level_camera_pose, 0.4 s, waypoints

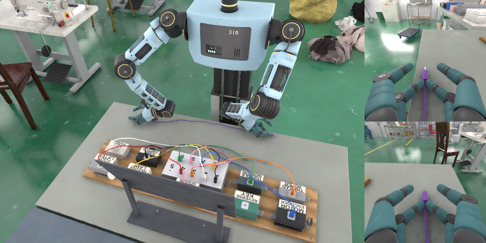R -334 1054 1125, -87 42 26, 28 -1 96, 43, tips 18 -29 131, 19 30 131, -19 8 129, -19 -9 130. L 341 1055 969, 86 43 -28, -31 0 -95, 44, tips 19 30 131, 19 -30 131, -19 -9 130, -19 9 130. Base. Camera 1085, -5 70 71, 100 7 0
R417764531413542526528499596043t500500500i500500500m500500500r500500500 L585764492586543472469500405044t500500500i500500500m500500500r500500500 B500500500

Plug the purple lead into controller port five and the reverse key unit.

R427751520423559524532502595043i500500501m500485492r500515492 L576750483576561476472498404044m499512494r500488494
